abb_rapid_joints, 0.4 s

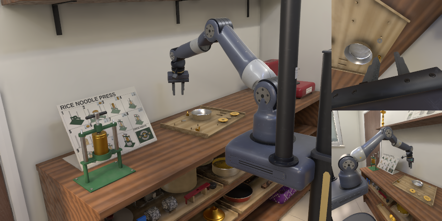R joints 11 58 48 -7 61 31, 704 -153 192, 21 -15 -97, 64 77 2, 36. Torso joints 573. Base. Camera -468 1009 597, 71 -64 -29, -68 -73 -7
MoveAbsJ [11.4,57.6,48.1,-6.8,60.5,30.9], vmax, fine, tool0;
g_MoveTo 35.8;
Set_torso [572.9];
Set_base [0.0,0.0,0.0];

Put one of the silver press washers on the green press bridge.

MoveAbsJ [14.7,70.5,39.5,-7.0,59.1,32.8], vmax, fine, tool0;
